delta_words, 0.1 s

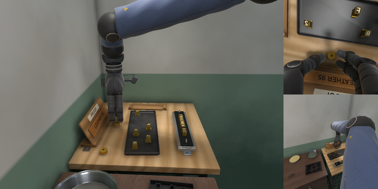R -104 362 710, 0 100 0, 7 0 -100, 28, tips 0 -26 177, 15 25 178, -15 25 178. Base. Camera 406, -1 36 93, 100 1 0

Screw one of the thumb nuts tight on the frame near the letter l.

R down 13 tipaway 1 open 1t500500500i500500501m500500500 B500500500
